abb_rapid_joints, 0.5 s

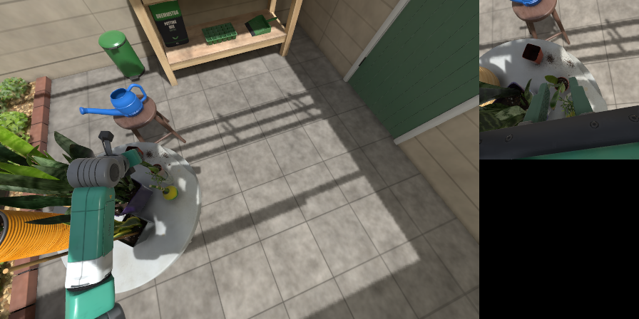R joints 85 -51 -102 99 -39 -73 156, 456 406 825, 50 27 -82, 48 -88 0, 31. Torso joints 163. Camera 256 3 1371, 36 2 -93, 5 -100 0
MoveAbsJ [84.6,-51.3,-102.0,99.4,-38.8,-73.1,156.3], vmax, fine, tool0;
g_MoveTo 31.4;
Set_torso [162.8];

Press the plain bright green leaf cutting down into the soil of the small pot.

MoveAbsJ [83.0,-52.0,-103.4,103.7,-39.6,-76.4,155.9], vmax, fine, tool0;
